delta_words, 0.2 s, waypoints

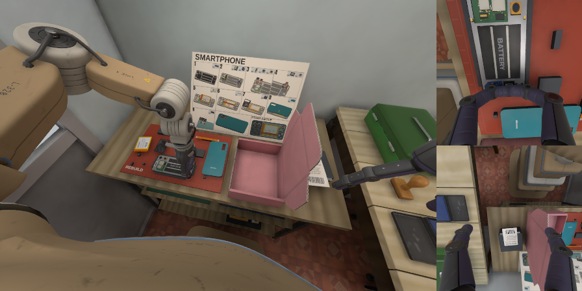R 290 266 93, 0 100 0, -97 0 25, 126, tips 0 -74 146, 0 74 147. L -106 530 291, 0 100 1, 22 -1 98, 0, tips 0 6 127, 0 -5 127. Base. Camera 542, 0 80 60, 100 0 0

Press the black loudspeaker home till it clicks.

R away 1 tipaway 0 L up 6 tipaway 0 open 41t500525509i500472510 B500500500
